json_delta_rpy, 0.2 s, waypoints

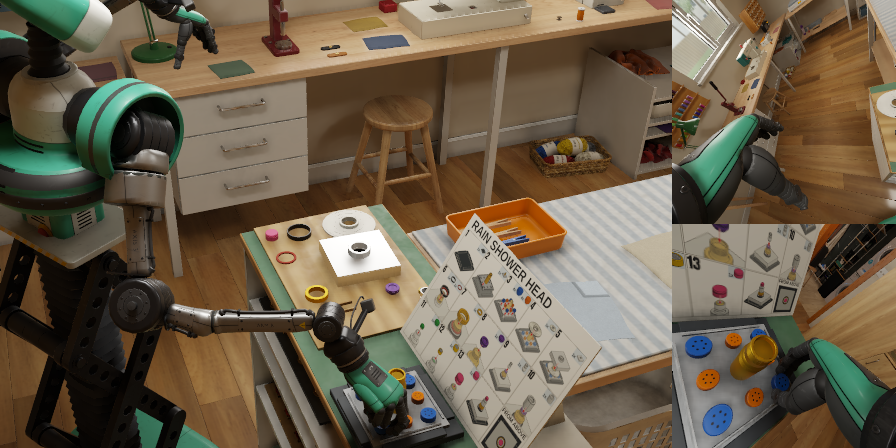R 63 -725 47, 0 1 -100, 10 -100 -1, 22, tips 15 27 125, 24 64 126, 6 65 125, -10 42 57, -21 41 52. L 453 88 404, 0 0 -100, -100 0 0, 96, tips 15 12 123, 21 -106 124, 4 -106 125, -13 -107 122, -28 -104 102. Base. Camera -844 -1313 1189, 66 50 -56, 61 -80 0

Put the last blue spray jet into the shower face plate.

{"right": {"position": {"x": -0.1, "y": -0.1, "z": -3.2}, "grip": 0.08, "thumb": {"thumb_x": -0.2, "thumb_y": 8.0, "thumb_z": -1.9}, "index": {"index_x": 0.0, "index_y": -1.9, "index_z": -0.5}, "middle": {"middle_x": 0.0, "middle_y": -4.9, "middle_z": -1.8}, "ring": {"ring_x": -0.5, "ring_y": -0.2, "ring_z": 0.4}, "little": {"little_x": 0.1, "little_y": 0.1, "little_z": 0.3}}}
